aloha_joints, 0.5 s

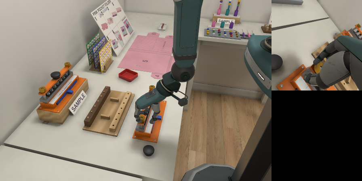R joints -6 53 131 -41 0, 475 61 896, 0 0 -100, 99 11 0, 15, tips 19 27 124, 16 70 125, 6 44 74. Torso joints 801. Base. Camera 469 656 1486, 6 -79 -60, -100 -8 0
[-0.110, 0.922, 2.290, -0.719, -0.005, 0.15, 0.019, 0.027, 0.124, 0.016, 0.070, 0.125, 0.006, 0.044, 0.074, 0.801, 0.000, 0.000, 0.000]

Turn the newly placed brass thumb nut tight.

[-0.038, 0.933, 2.198, -0.633, 0.000, 0.16, 0.015, 0.025, 0.124, 0.015, 0.066, 0.125, 0.006, 0.044, 0.074, 0.801, 0.000, 0.000, -0.002]
